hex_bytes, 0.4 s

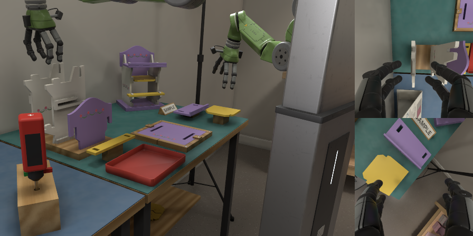R 213 217 1363, -15 96 25, -20 -28 94, 126, tips 18 -74 147, 18 74 147, -18 74 147, -18 -74 147. L -425 118 1016, 3 99 16, 86 6 -51, 61, tips 18 43 147, 18 -34 147, -18 -34 147, -18 34 147. Base. Camera 1179, 1 29 96, 100 -5 0

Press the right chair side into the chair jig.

B2C74F97B7D287C25E0008008008008008008008008008008008008007DF7C083F75C8577E5B848007827F48008947DB8008947DB80076C7DB800800800
